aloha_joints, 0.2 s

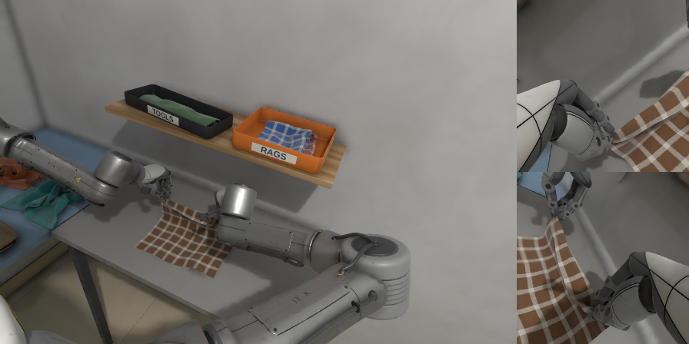R joints 76 55 -94 115 31 -41 64, 657 -76 108, 16 1 -99, 75 65 13, 0, tips 17 44 134, 25 55 136, 6 56 137, -11 51 132. L joints 70 57 -90 121 22 -67 96, 653 149 106, 17 0 -98, -98 7 -17, 0, tips 18 -46 133, 25 -59 135, 7 -58 134, -12 -54 132. Torso joints 701. Base. Camera 62 -352 752, 78 25 -57, 38 -91 13
[1.214, 1.004, -1.563, 2.110, 0.384, -1.173, 1.668, 0.00, 0.018, -0.046, 0.133, 0.025, -0.059, 0.135, 0.007, -0.058, 0.134, -0.012, -0.054, 0.132, 1.329, 0.952, -1.634, 1.999, 0.550, -0.724, 1.121, 0.00, 0.017, 0.044, 0.134, 0.025, 0.055, 0.136, 0.006, 0.056, 0.137, -0.011, 0.051, 0.132, 0.701, 0.000, 0.000, 0.000]

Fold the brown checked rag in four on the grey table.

[1.227, 1.010, -1.560, 2.145, 0.441, -1.198, 1.659, 0.00, 0.019, -0.062, 0.126, 0.023, -0.047, 0.131, 0.006, -0.054, 0.132, -0.012, -0.054, 0.132, 1.350, 0.965, -1.647, 2.029, 0.610, -0.731, 1.112, 0.00, 0.020, 0.066, 0.125, 0.022, 0.042, 0.130, 0.006, 0.047, 0.132, -0.011, 0.051, 0.132, 0.701, 0.000, 0.000, 0.000]
